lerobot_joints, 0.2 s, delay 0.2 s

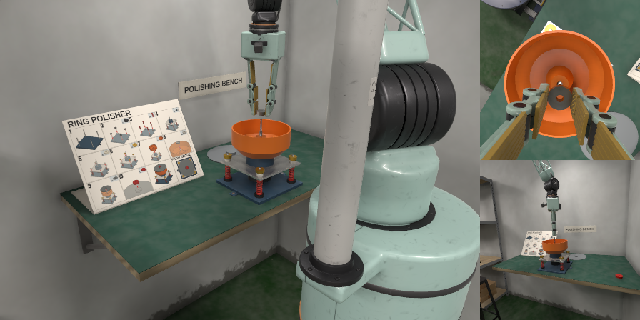R joints 26 30 119 0 31 -141, 611 -281 281, 0 0 -100, 90 43 0, 34. Torso joints 227. Base. Camera -265 608 625, 68 -62 -39, -67 -74 1
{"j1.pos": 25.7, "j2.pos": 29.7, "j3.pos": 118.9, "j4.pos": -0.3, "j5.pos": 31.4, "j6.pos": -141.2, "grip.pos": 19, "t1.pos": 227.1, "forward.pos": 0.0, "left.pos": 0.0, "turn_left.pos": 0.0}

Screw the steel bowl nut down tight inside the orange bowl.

{"j1.pos": 25.9, "j2.pos": 30.1, "j3.pos": 118.8, "j4.pos": 0.4, "j5.pos": 31.3, "j6.pos": -141.8, "grip.pos": 13, "t1.pos": 227.1, "forward.pos": 0.0, "left.pos": 0.0, "turn_left.pos": 0.0}
